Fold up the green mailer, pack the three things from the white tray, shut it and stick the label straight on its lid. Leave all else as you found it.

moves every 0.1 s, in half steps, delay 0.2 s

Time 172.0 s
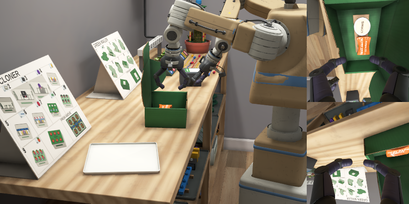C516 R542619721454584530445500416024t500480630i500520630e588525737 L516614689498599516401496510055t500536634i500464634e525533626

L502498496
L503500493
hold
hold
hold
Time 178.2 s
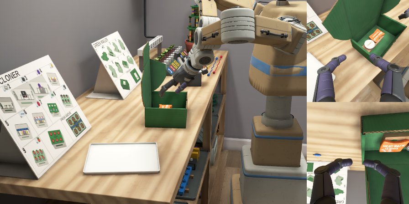C516 R521619723446584511480500402024t500480630i500520630e558525755 L513606645456573552577500564059t500538646i500462647e557533558

R492536484500488500500 L457496483500502500500t500495500i500505500
R484554491500492500500 L452496487i500504500
R476564500 L451496495t500489498i500516497
R476564504 L450498505t500496499i500506499
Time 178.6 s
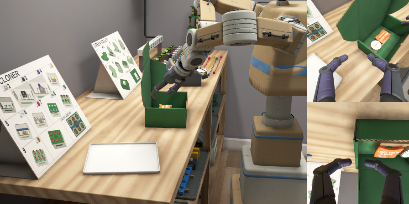C516 R520625718446584506489500401027t500478630i500522630e557529754 L505606641457573553577500563049t500533646i500467647e558535557

R482556505 L451498514t500501500i500499500
R491542504 L457498522
R498526501t500506500i500495500 L464498529t500503501
R501510502 L479496541
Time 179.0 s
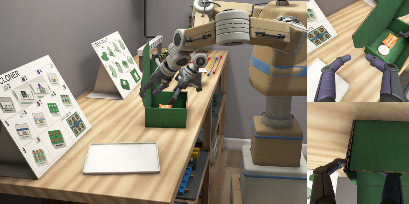C516 R515639719446584506490501401027t500478630i500522630e554541754 L493606642457573553578500563039t500529645i500473646e554535561

R504502502i500495500 L497496548e475492538
R504500502t500498500i500495500 L506496544e481492532
R503500501i500495500 L506496530e485500525
Ri500495500 L506498515e492502513
